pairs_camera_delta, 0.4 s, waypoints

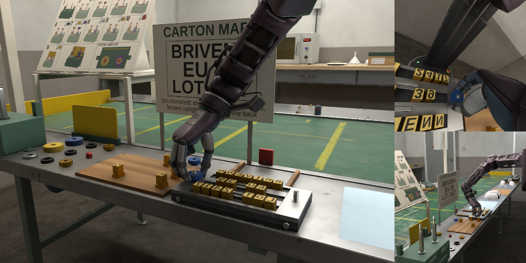R -5 77 579, 2 97 24, -88 13 -46, 21, tips 13 23 104, 20 56 105, 5 55 105, -8 35 47, -18 35 43. Base. Camera 242, -1 -97 -24

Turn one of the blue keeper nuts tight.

position x=+0 y=+0 z=+0 rotation rx=+0.9 ry=+43.2 rz=+11.2 grip=-15 thumb thumb_x=+6 thumb_y=+29 thumb_z=-12 index index_x=-3 index_y=-16 index_z=-5 middle middle_x=+0 middle_y=-12 middle_z=-5 ring ring_x=+0 ring_y=-1 ring_z=+1 little little_x=+1 little_y=-1 little_z=+1 | base forward=+0 left=+0 turn_left=+0.0
